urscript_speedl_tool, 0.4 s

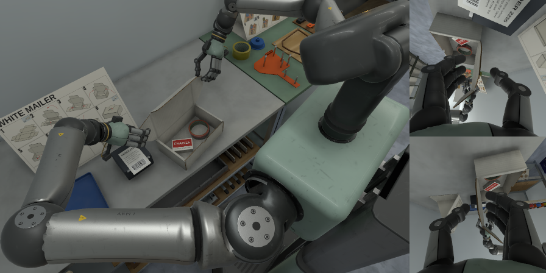R -21 764 813, -41 74 -53, 73 -8 -68, 30, tips 0 -24 145, 23 23 147, 0 23 147, -23 23 147. L -248 766 531, 44 74 50, -81 9 58, 46, tips 0 33 145, 23 -30 147, 0 -30 147, -23 -31 147. Base. Camera 961, -1 83 56, 100 2 0

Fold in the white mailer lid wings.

speedl(in_tool([-0.006, 0.006, 0.068, 0.03, -0.01, 0.54]), a=5) # right
rq_move(195) # right
set_thumb([0.000, 0.000, 0.000]) # right
set_index([0.000, 0.000, 0.000]) # right
set_middle([0.000, 0.000, 0.000]) # right
set_ring([0.000, 0.000, 0.000]) # right
speedl(in_tool([-0.007, 0.002, 0.068, 0.00, 0.00, -0.50]), a=5) # left
rq_move(189) # left
set_thumb([0.000, -0.002, -0.001]) # left
set_index([0.000, 0.004, 0.000]) # left
set_middle([0.000, 0.005, 0.000]) # left
set_ring([0.000, 0.003, -0.001]) # left
set_base([0.000, 0.000, 0.000])
